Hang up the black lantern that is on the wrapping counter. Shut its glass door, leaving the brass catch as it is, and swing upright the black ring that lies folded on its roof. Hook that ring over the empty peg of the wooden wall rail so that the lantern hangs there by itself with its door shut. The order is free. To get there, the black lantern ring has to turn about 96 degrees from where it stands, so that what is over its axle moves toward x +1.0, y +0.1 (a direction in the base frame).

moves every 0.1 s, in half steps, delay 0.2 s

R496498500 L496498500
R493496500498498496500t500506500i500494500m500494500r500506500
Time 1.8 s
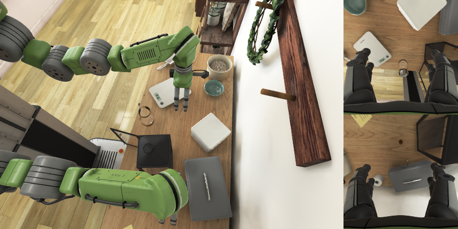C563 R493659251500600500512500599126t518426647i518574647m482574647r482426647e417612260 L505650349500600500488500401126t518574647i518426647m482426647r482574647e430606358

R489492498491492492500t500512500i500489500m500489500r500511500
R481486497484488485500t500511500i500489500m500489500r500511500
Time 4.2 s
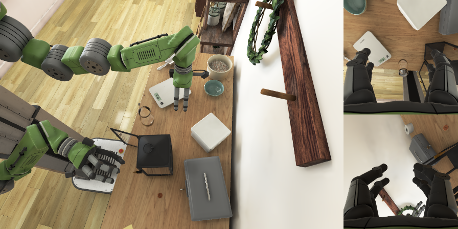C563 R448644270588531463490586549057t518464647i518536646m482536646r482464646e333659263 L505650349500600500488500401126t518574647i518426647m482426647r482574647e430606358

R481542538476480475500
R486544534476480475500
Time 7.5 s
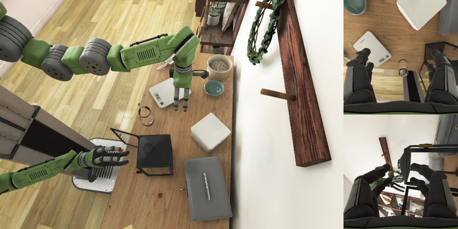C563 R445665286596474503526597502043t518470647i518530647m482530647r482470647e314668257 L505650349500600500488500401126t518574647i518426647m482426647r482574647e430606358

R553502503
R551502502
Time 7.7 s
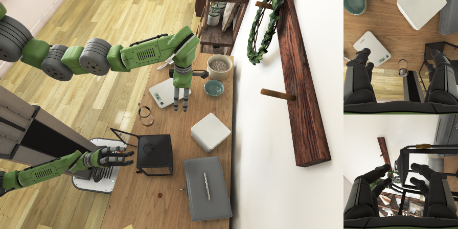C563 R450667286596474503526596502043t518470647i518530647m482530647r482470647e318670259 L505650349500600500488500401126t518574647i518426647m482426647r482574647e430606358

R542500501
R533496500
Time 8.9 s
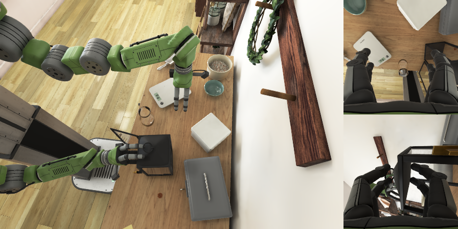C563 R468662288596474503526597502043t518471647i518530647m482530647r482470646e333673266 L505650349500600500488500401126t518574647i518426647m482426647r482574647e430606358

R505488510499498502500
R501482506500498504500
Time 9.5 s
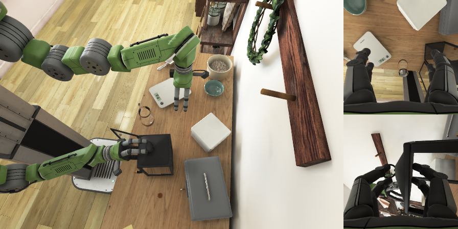C563 R471659291597476504524597502046t518471647i518532647m482533647r482470646e336672266 L505650349500600500488500401126t518574647i518426647m482426647r482574647e430606358

Ri500490498m500485497
Ri500490498m500484497
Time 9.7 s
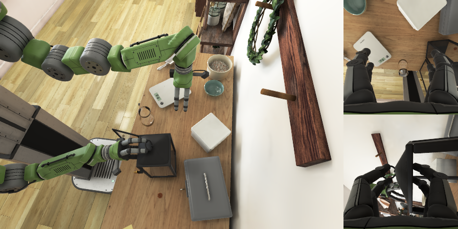C563 R471657291597477503523597502045t518471647i518532647m482534647r482470646e336671266 L505650349500600500488500401126t518574647i518426647m482426647r482574647e430606358

Rm500485496
R498494499 L496498502499500497500
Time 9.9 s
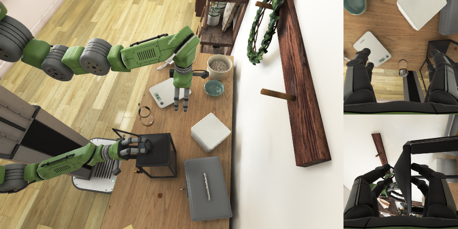C563 R471657291597477503523597502041t518471647i518528647m482530647r482470646e336671266 L505650349500600500488500401126t518574647i518426647m482426647r482574647e430606358

R498488499499502497500 L497494505499500490500
R497478501 L499488509499498483500
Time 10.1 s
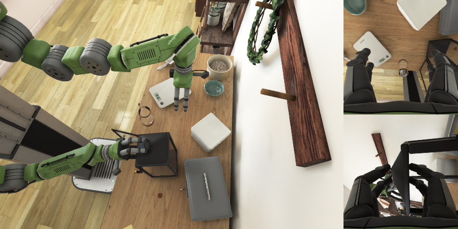C563 R471657291597477503523597502038t518471647i518524646m482525646r482470646e336671266 L505650349500600500488500401126t518574647i518426647m482426647r482574647e430606358

R496462502501504498500e504496500 L505478515499496476500e473528509
R496448502501506498500e506496502 L509470523499496468500e471532512
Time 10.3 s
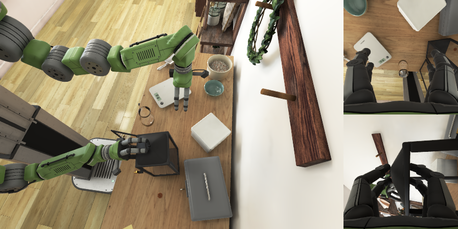C563 R471656291597477503523597502037t518471647i518523646m482523645r482470646e336671266 L505650349503600500488500401126t518574647i518426647m482426647r482574647e429608358

R499428502501506498500e511496502 L514462530497496463500e472538515
R500414500500506500500 L518458535497496463500
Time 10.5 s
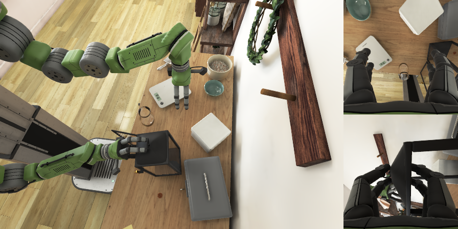C563 R471653291597476502524597502037t518471647i518523646m482523645r482470646e336670266 L506648350511599499489501401126t518574647i518426647m482426647r482574647e426611359

R502398504498504499500 L521456534497496463500
R508394505499504497500 L521456534499498464500
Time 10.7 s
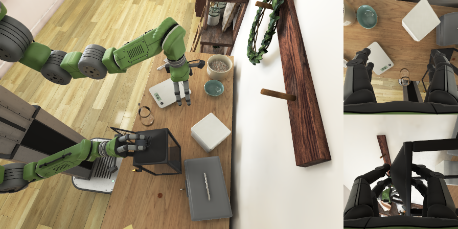C563 R471647291597476500524597501037t518471647i518523646m482523645r482470646e337670266 L508644353524597499491501400126t518574647i518426647m482426647r482574647e423615361

R516390508499506497500 L521456534499498464500
R526392512501506498500 L521456534499496461500
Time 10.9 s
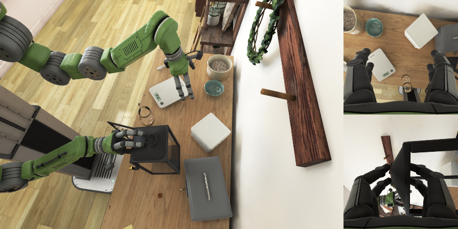C563 R471637292597476498524597500037t518470647i518523646m482523645r482470646e339667267 L511639357537593498492501400126t518574647i518426647m482426647r482574647e421619362

R540398516501506498500 L521458534497496463500
R553408521 L521458534497496463500
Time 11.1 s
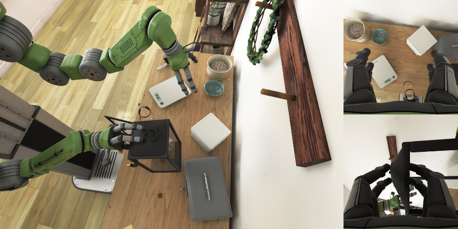C563 R473626292597475496525597500037t518470647i518523646m482523645r482470646e343663268 L514634361549587498493502400126t518574647i518426647m482426647r482574647e419623364

R568422527499504497500 L521458534497496463500
R581438530499506497500 L521460534497496463500
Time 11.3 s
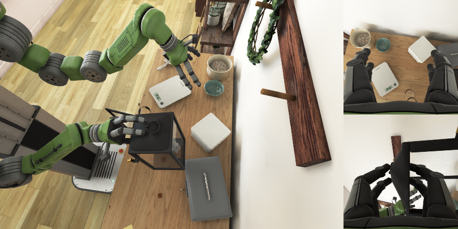C563 R477615294597475494525597500036t518470647i518523646m482523645r482470646e350658271 L517630364560580499495502400126t518574647i518426647m482426647r482574647e417627366

R590450531 L520460532500496462500
R592462530501504498500 L518466528500496462500
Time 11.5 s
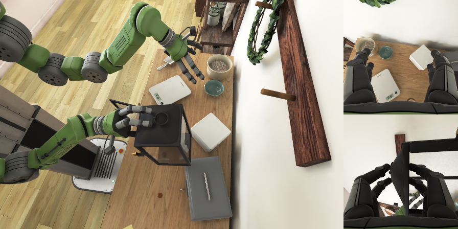C563 R485607296596475493525597499036t518470647i518522646m482523645r482470646e359655275 L520625368570571499497501400126t518574647i518426647m482426647r482574647e416630368

R596472528501506498500 L512470522497496463500
R597476526500506500500 L508478517497496463500
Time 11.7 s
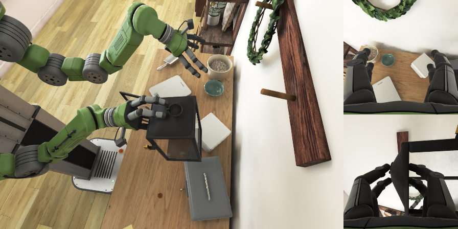C563 R494602300596474491526597498036t518470647i518522646m482523645r482470646e369651279 L523621372579561500498501400126t518574647i518426647m482426647r482574647e415633369

R595482522498504499500 L504484512499498468500
R590486519499504497500 L500490504499498476500
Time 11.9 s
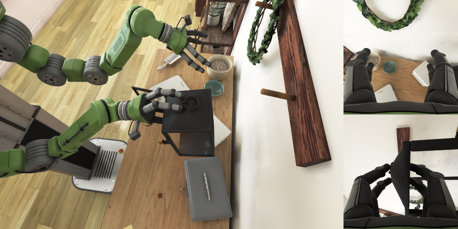C563 R505600303596474489526596498037t518470647i518523646m482523645r482470646e379648283 L525618374587550500500501400126t518574647i518426647m482426647r482574647e412637370

R579490514501504498500 L497494501
R566488508501504498500 L497496498500500496500
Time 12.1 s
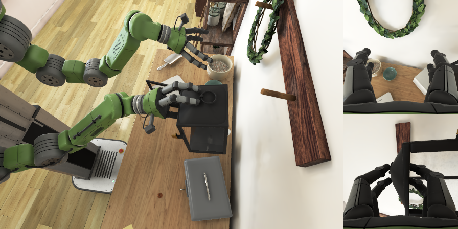C563 R515598306596473487526596497037t518470647i518523646m482523645r482470646e388643287 L526616376592540501501500400126t518574647i518426647m482426647r482574647e410642371

R551490502500506500500
R540490500
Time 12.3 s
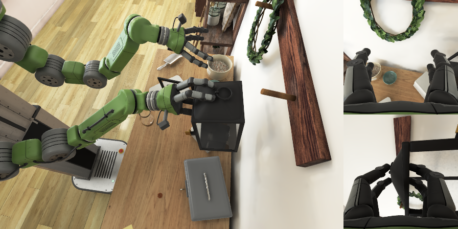C563 R524597308595473485527596497037t518470647i518523646m482523645r482470646e396639290 L526615376594535502502500400126t518574647i518426647m482426647r482574647e408644371

R525492497501504498500
R514494497
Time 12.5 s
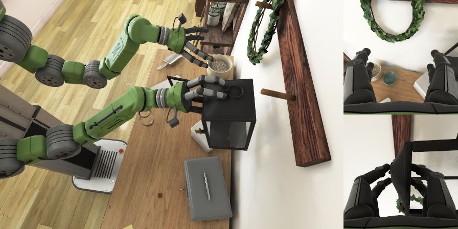C563 R531597308595473483527596496037t518470647i518523646m482523645r482470646e402636292 L526615376594534501502500400126t518574647i518426647m482426647r482574647e408644371

hold
hold
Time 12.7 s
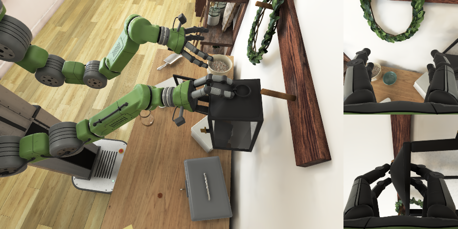C563 R534596308594473482527596496037t518470647i518523646m482523645r482470646e405634293 L526615376594534501502500400126t518574647i518426647m482426647r482574647e408644371

hold
R495494497
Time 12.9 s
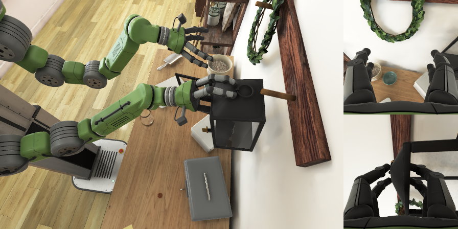C563 R535596308594472481527596496036t518470647i518523646m482523645r482470646e406633293 L526615376594534501502500400126t518574647i518426647m482426647r482574647e408644371

hold
R494494494 L493496496
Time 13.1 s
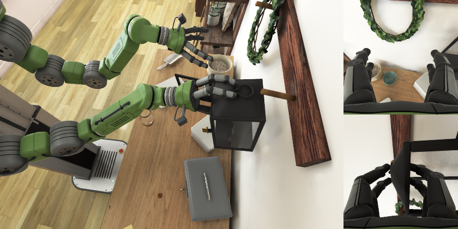C563 R535596308594472481527596496036t518470647i518523646m482523645r482470646e406633293 L526615376594534501502500400126t518574647i518426647m482426647r482574647e408644371

hold
R493494496 L493494496
